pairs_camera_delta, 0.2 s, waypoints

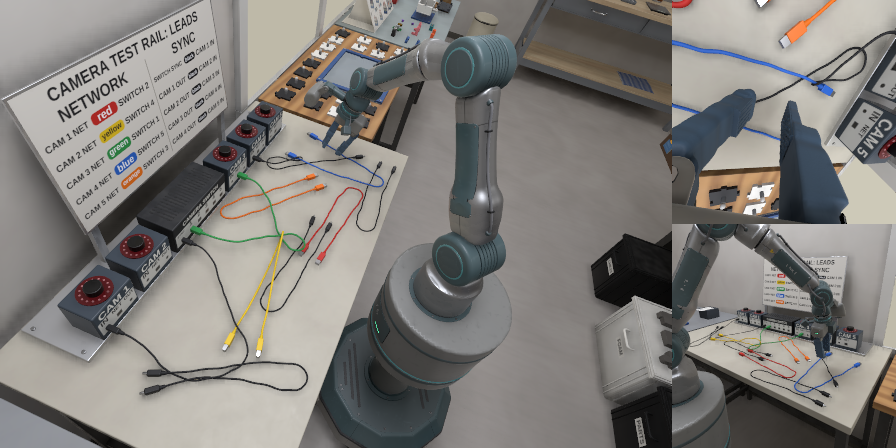R -27 -258 1236, -45 50 74, -84 -52 -16, 34. Base. Camera 842, 17 -65 -74

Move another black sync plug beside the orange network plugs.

position x=+36 y=-6 z=+15 rotation rx=-2.6 ry=+10.7 rz=+12.6
